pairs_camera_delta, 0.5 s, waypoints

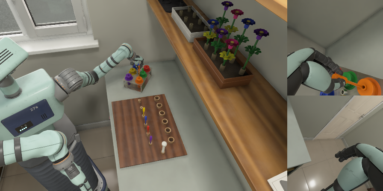R -216 315 703, -1 67 74, 66 56 -50, 81, tips 13 -10 103, 18 89 104, 3 90 105. L -32 -198 1380, -2 65 76, -81 44 -39, 6, tips 13 -30 104, 18 -47 105, 4 -49 105. Base. Camera 1096, 1 -67 -74

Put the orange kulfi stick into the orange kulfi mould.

R: position x=+0 y=+0 z=+0 rotation rx=+0.0 ry=+0.0 rz=+0.0 | L: position x=+0 y=+14 z=+15 rotation rx=+0.1 ry=-0.1 rz=+0.1 grip=-6 thumb thumb_x=+1 thumb_y=-11 thumb_z=-4 index index_x=-1 index_y=+7 index_z=-2 middle middle_x=+0 middle_y=+5 middle_z=-2 | base forward=+0 left=+0 turn_left=+0.0
